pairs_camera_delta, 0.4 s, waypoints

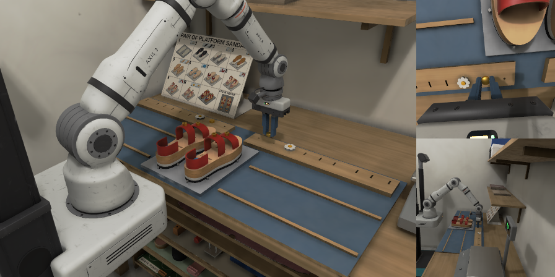R 200 -23 1197, 4 88 48, -76 -29 58, 18. Base. Camera 1390, -3 -88 -48

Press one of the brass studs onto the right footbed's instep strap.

position x=-122 y=-20 z=-91 rotation rx=+0.1 ry=+0.3 rz=+0.5 grip=-18
